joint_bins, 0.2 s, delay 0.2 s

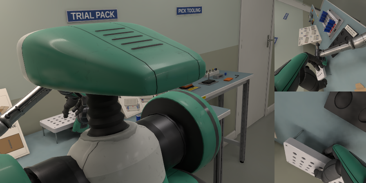R joints 57 -5 22 66 -13 -54 172, 789 -355 66, 98 -20 4, 4 -1 -100, 19, tips 15 28 125, 21 63 126, 4 60 126, -12 65 121, -28 71 110. L joints 92 1 -63 92 49 -81 -7, 510 -174 215, 55 13 -83, -22 97 0, 32, tips 15 -24 124, 24 -71 126, 6 -70 125, -10 -41 66, -21 -39 60. Torso joints 208. Base. Camera -295 261 529, 70 -66 -27, -70 -71 -6

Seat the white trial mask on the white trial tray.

125 127 128 135 131 131 126 3 128 127 127 128 126 127 129 129 128 128 124 128 128 122 127 128 128 128 128 128 128 128 86 128 128 128 128 128 128 128 128 128 128 128 128 128 128 128 128 128 128 128
